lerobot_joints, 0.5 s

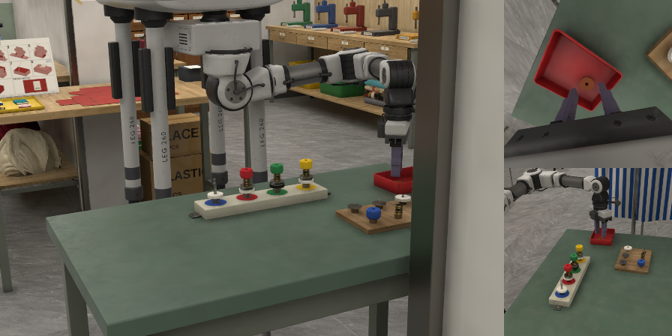R joints -82 96 85 108 83 92 -71, 664 222 46, 1 0 -100, 70 -72 0, 39. Torso joints 575. Base. Camera 1895 -847 500, -84 46 -27, 49 87 -3
{"j1.pos": -81.9, "j2.pos": 96.5, "j3.pos": 85.2, "j4.pos": 107.7, "j5.pos": 82.7, "j6.pos": 92.3, "j7.pos": -70.5, "grip.pos": 35, "t1.pos": 574.8, "forward.pos": 0.0, "left.pos": 0.0, "turn_left.pos": 0.0}

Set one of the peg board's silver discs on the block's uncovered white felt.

{"j1.pos": -69.7, "j2.pos": 98.2, "j3.pos": 85.5, "j4.pos": 102.2, "j5.pos": 81.3, "j6.pos": 92.4, "j7.pos": -77.3, "grip.pos": 35, "t1.pos": 574.8, "forward.pos": -0.1, "left.pos": -0.1, "turn_left.pos": 0.0}
